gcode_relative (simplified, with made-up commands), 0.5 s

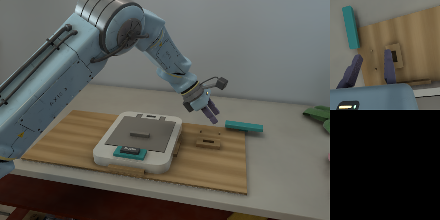R 565 -407 91, -3 -64 -76, -100 4 1, 48. Base. Camera -192 -414 507, 87 18 -46, 20 -98 1

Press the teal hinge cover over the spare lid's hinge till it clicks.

G91 G1 X59.0 Y-72.4 Z-1.4 A-1.5 B0.3 C-0.4 S48.3
